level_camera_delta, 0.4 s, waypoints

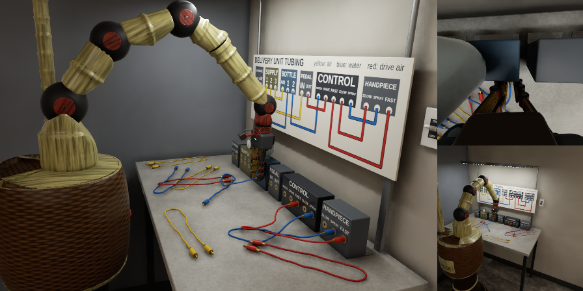R 161 452 1267, -3 99 10, 34 10 -94, 13. Base. Camera 516, 0 26 97, 100 -2 0

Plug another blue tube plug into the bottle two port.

R500498499500500500511 B500500500
